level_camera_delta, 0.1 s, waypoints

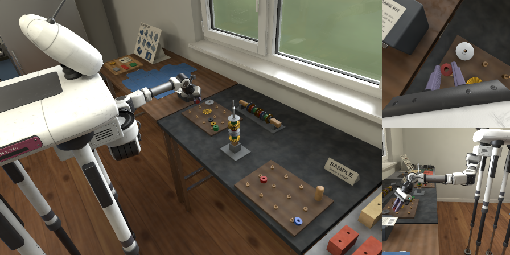R -69 843 1447, 28 86 43, 95 -19 -25, 26. Base. Camera 902, -7 58 81, 99 13 0

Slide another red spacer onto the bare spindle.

R520440440506513499496 B500500500
